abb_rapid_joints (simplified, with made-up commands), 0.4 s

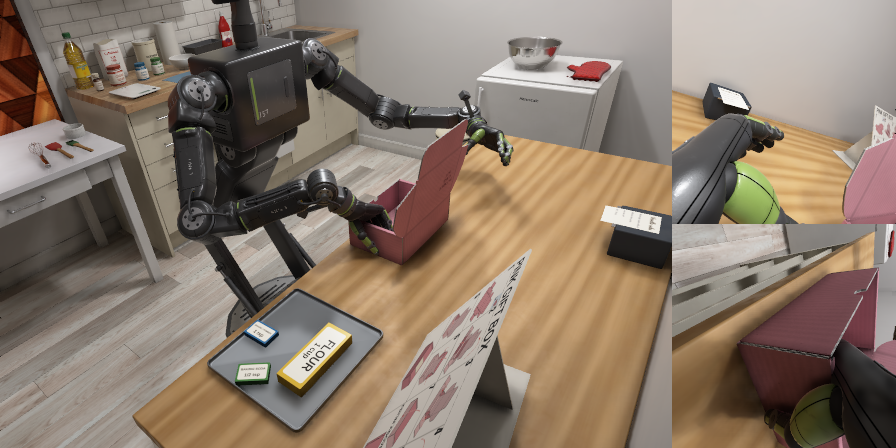R joints 35 32 -43 102 55 -65 -72, 512 -101 859, 61 -6 -79, -17 96 -20, 3, tips 17 31 124, 21 51 122, 6 47 126, -12 44 119, -27 49 109. L joints 32 36 -11 66 113 -54 -9, 603 263 979, 12 -94 -32, -97 -4 -23, 96, tips 15 12 123, 22 -106 124, 4 -106 125, -12 -107 122, -28 -102 104. Torso joints 434. Base. Camera 1023 -828 1519, -56 62 -55, 78 63 -7
T_ROB_R: MoveAbsJ [35.1,32.4,-42.6,102.5,55.0,-65.3,-71.8], v10, fine, tool0;
T_ROB_R: g_MoveTo 3.1;
T_ROB_R: Set_thumb [17.4,30.7,123.6];
T_ROB_R: Set_index [21.2,50.6,122.4];
T_ROB_R: Set_middle [6.4,47.0,125.6];
T_ROB_R: Set_ring [-12.0,43.6,119.5];
T_ROB_R: Set_little [-27.2,48.8,109.1];
T_ROB_L: MoveAbsJ [32.0,36.5,-10.7,66.5,113.2,-54.4,-8.7], v10, fine, tool0;
T_ROB_L: g_MoveTo 96.0;
T_ROB_L: Set_thumb [15.4,12.3,122.7];
T_ROB_L: Set_index [21.5,-105.8,124.2];
T_ROB_L: Set_middle [3.7,-106.1,125.0];
T_ROB_L: Set_ring [-12.1,-106.9,121.9];
T_ROB_L: Set_little [-27.5,-101.9,103.6];
Set_torso [434.1];
Set_base [0.0,0.0,0.0];

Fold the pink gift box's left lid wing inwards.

T_ROB_R: MoveAbsJ [33.9,32.2,-43.0,100.9,54.9,-63.2,-73.6], v30, fine, tool0;
T_ROB_R: g_MoveTo 0.0;
T_ROB_R: Set_thumb [19.0,62.5,109.8];
T_ROB_R: Set_index [20.3,42.1,118.5];
T_ROB_R: Set_middle [4.9,36.9,120.2];
T_ROB_R: Set_ring [-11.8,43.7,119.9];
T_ROB_R: Set_little [-27.1,49.2,109.1];
T_ROB_L: MoveAbsJ [41.5,29.7,-14.8,54.4,110.0,-48.0,4.5], v200, fine, tool0;
T_ROB_L: Set_thumb [15.4,12.5,122.6];
T_ROB_L: Set_index [21.5,-106.0,124.2];
T_ROB_L: Set_middle [3.7,-106.3,124.9];
T_ROB_L: Set_little [-28.2,-104.7,101.8];
